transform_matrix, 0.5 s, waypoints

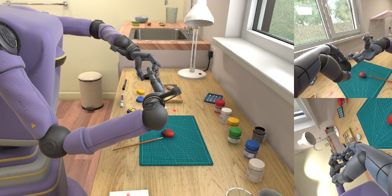R 560 -258 203, -7 81 58, 45 54 -71, 64, tips 17 0 106, 26 80 107, 7 80 107. L 565 -164 180, 5 -65 -76, -77 46 -44, 31, tips 17 -15 106, 26 -61 106, 7 -61 106. Camera 364 -975 471, 22 88 -42, 97 -23 1
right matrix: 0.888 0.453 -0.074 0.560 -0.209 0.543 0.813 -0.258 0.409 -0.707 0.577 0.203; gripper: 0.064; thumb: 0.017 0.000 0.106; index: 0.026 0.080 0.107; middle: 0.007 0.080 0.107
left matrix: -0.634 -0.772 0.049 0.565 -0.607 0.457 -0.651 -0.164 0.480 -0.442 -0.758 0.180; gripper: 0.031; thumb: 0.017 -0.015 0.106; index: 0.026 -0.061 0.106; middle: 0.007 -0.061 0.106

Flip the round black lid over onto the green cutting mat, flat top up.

right matrix: 0.889 0.453 -0.074 0.554 -0.209 0.544 0.813 -0.341 0.408 -0.707 0.578 0.210; thumb: 0.016 0.000 0.105
left matrix: -0.661 -0.750 0.025 0.572 -0.706 0.609 -0.361 -0.194 0.256 -0.256 -0.932 0.121; gripper: 0.016; thumb: 0.017 -0.025 0.104; index: 0.026 -0.054 0.105; middle: 0.007 -0.058 0.106
